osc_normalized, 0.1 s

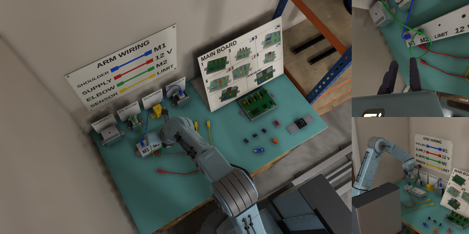R 162 -545 167, 35 -31 -88, -91 12 -40, 27. Base. Camera 267 -184 1306, -18 -33 -93, -87 50 -1

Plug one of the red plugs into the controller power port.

[0.002, 0.048, -0.021, -0.083, 0.011, 0.110, 0.26, 0.000, 0.000, 0.000]
